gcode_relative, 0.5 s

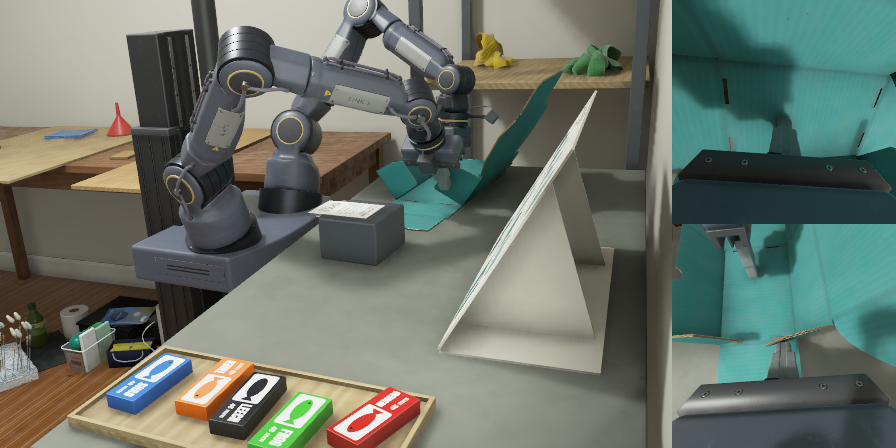R 507 14 859, 4 57 -82, 100 -6 1, 0. L 463 197 815, -1 -17 -98, -6 -98 17, 0. Base. Camera 942 -1290 1237, -44 84 -31, 89 45 -6

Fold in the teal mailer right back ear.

T1 G91 G1 X3.2 Y40.0 Z-1.3 A-0.3 B-0.4 C0.0 S0.0
T2 G91 G1 X0.0 Y-0.2 Z0.0 A0.0 B0.0 C0.0 S0.4
